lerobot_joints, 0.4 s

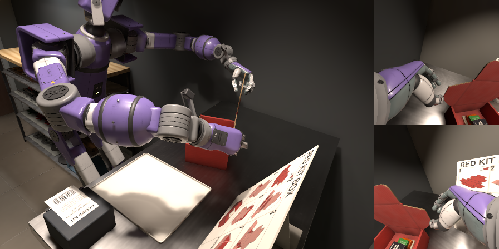R joints 102 38 -71 55 119 -51 10, 682 -139 185, -11 76 -64, 99 15 1, 24, tips 15 27 124, 24 66 125, 7 66 125, -10 40 66. L joints 97 70 -74 95 95 -32 51, 604 263 183, 21 -74 -64, -96 -27 0, 26, tips 15 -27 124, 24 -67 125, 6 -67 125, -10 -40 66. Torso joints 457. Base. Camera 818 -703 558, -37 78 -50, 89 46 5
{"right_j1.pos": 101.6, "right_j2.pos": 37.7, "right_j3.pos": -70.6, "right_j4.pos": 55.3, "right_j5.pos": 119.0, "right_j6.pos": -51.0, "right_j7.pos": 10.3, "right_grip.pos": 25, "right_thumb_x.pos": 15.2, "right_thumb_y.pos": 26.8, "right_thumb_z.pos": 124.1, "right_index_x.pos": 23.5, "right_index_y.pos": 66.1, "right_index_z.pos": 125.2, "right_middle_x.pos": 6.6, "right_middle_y.pos": 66.2, "right_middle_z.pos": 124.9, "right_ring_x.pos": -10.4, "right_ring_y.pos": 40.2, "right_ring_z.pos": 65.9, "left_j1.pos": 96.5, "left_j2.pos": 70.4, "left_j3.pos": -73.9, "left_j4.pos": 94.9, "left_j5.pos": 94.8, "left_j6.pos": -32.2, "left_j7.pos": 51.4, "left_grip.pos": 27, "left_thumb_x.pos": 15.1, "left_thumb_y.pos": -26.6, "left_thumb_z.pos": 124.0, "left_index_x.pos": 23.6, "left_index_y.pos": -67.0, "left_index_z.pos": 125.4, "left_middle_x.pos": 6.3, "left_middle_y.pos": -67.4, "left_middle_z.pos": 125.3, "left_ring_x.pos": -10.0, "left_ring_y.pos": -39.8, "left_ring_z.pos": 65.9, "t1.pos": 457.1, "forward.pos": 0.0, "left.pos": 0.0, "turn_left.pos": 0.0}

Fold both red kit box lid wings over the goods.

{"right_j1.pos": 102.1, "right_j2.pos": 37.6, "right_j3.pos": -71.9, "right_j4.pos": 55.3, "right_j5.pos": 119.6, "right_j6.pos": -49.9, "right_j7.pos": 11.0, "right_grip.pos": 27, "right_thumb_x.pos": 15.3, "right_thumb_y.pos": 25.9, "right_thumb_z.pos": 124.4, "right_index_x.pos": 23.8, "right_index_y.pos": 66.4, "right_index_z.pos": 125.4, "right_middle_x.pos": 6.6, "right_middle_y.pos": 67.6, "right_middle_z.pos": 124.9, "right_ring_x.pos": -9.8, "right_ring_y.pos": 40.3, "right_ring_z.pos": 66.6, "left_j1.pos": 96.4, "left_j2.pos": 70.3, "left_j3.pos": -74.0, "left_j4.pos": 94.8, "left_j5.pos": 94.9, "left_j6.pos": -32.2, "left_j7.pos": 51.2, "left_grip.pos": 27, "left_thumb_x.pos": 14.9, "left_thumb_y.pos": -26.4, "left_thumb_z.pos": 124.0, "left_index_x.pos": 23.6, "left_index_y.pos": -67.1, "left_index_z.pos": 125.4, "left_middle_x.pos": 6.3, "left_middle_y.pos": -67.1, "left_middle_z.pos": 125.0, "left_ring_x.pos": -10.0, "left_ring_y.pos": -39.8, "left_ring_z.pos": 65.9, "t1.pos": 457.6, "forward.pos": 0.0, "left.pos": -0.1, "turn_left.pos": 0.0}
